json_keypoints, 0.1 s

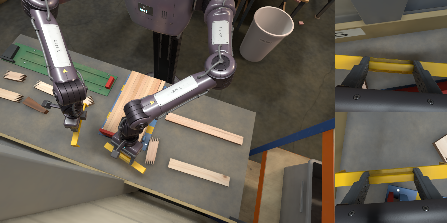R 607 -183 143, 8 -24 -97, -95 -30 0, 69. L 677 70 144, 42 -10 -90, -23 -97 1, 69. Base. Camera 745 232 933, -38 -7 -92, -33 94 6
{"right": {"points": [597.3, -154.2, 259.1, 649.0, -170.0, 143.1, 564.2, -196.4, 143.0]}, "left": {"points": [626.6, 82.5, 251.9, 667.0, 26.9, 143.9, 687.2, 113.4, 143.5]}, "base": [0.0, 0.0, 0.000]}

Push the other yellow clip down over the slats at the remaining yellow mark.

{"right": {"points": [567.8, -168.0, 269.0, 616.3, -177.0, 152.7, 545.7, -212.9, 153.0]}, "left": {"points": [601.9, 71.4, 262.0, 644.9, 21.8, 154.1, 660.5, 99.3, 153.6]}}
